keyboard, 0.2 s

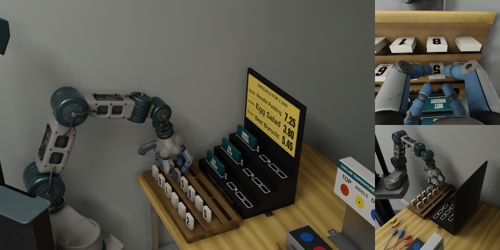R -35 1017 1499, 22 96 17, 32 -24 92, 36, tips 0 -27 158, 27 0 157, 0 27 157, -27 0 157. Base. Camera 1101, 0 49 87, 100 0 0

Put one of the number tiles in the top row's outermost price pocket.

> f12 x3 thumb 0 3 0 index -2 0 1 middle 0 -2 0 ring 2 0 0
